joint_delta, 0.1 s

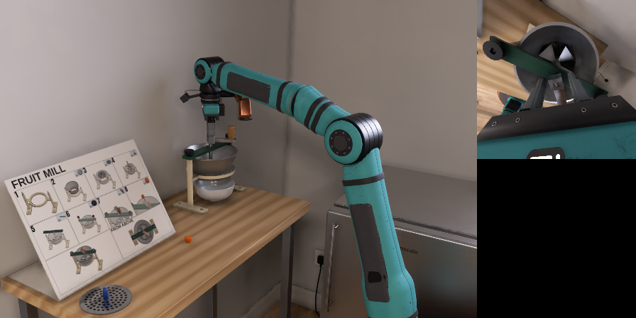R joints 36 14 69 0 97 128, 650 -422 215, 0 0 -100, 27 -96 0, 44. Camera 319 1207 689, 14 -94 -31, -99 -15 1

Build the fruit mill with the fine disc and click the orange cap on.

R499505472500523491500
